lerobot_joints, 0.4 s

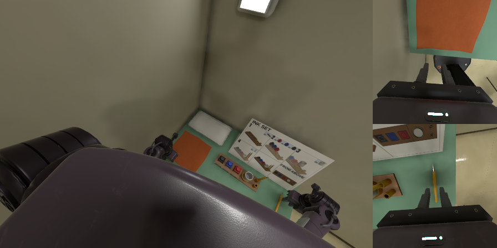R joints -2 4 43 76 -18 -76 -11, 339 -478 77, 0 0 -100, -25 -97 0, 24. L joints -35 1 -2 116 -3 -81 -6, 269 213 141, 0 0 -100, -20 -98 0, 32. Torso joints 944. Base. Camera 115 27 880, 47 22 -85, 42 -91 0
{"right_j1.pos": -2.2, "right_j2.pos": 3.5, "right_j3.pos": 42.6, "right_j4.pos": 76.4, "right_j5.pos": -17.6, "right_j6.pos": -76.4, "right_j7.pos": -11.1, "right_grip.pos": 22, "left_j1.pos": -34.6, "left_j2.pos": 1.4, "left_j3.pos": -1.7, "left_j4.pos": 115.6, "left_j5.pos": -3.0, "left_j6.pos": -80.9, "left_j7.pos": -6.2, "left_grip.pos": 29, "t1.pos": 944.2, "forward.pos": 0.0, "left.pos": 0.0, "turn_left.pos": 0.0}

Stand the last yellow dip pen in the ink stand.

{"right_j1.pos": 0.0, "right_j2.pos": 6.7, "right_j3.pos": 39.3, "right_j4.pos": 70.8, "right_j5.pos": -15.6, "right_j6.pos": -78.1, "right_j7.pos": -10.2, "right_grip.pos": 22, "left_j1.pos": -34.5, "left_j2.pos": 1.4, "left_j3.pos": -1.7, "left_j4.pos": 115.5, "left_j5.pos": -3.0, "left_j6.pos": -81.0, "left_j7.pos": -6.1, "left_grip.pos": 29, "t1.pos": 944.2, "forward.pos": -0.2, "left.pos": 0.0, "turn_left.pos": 0.0}
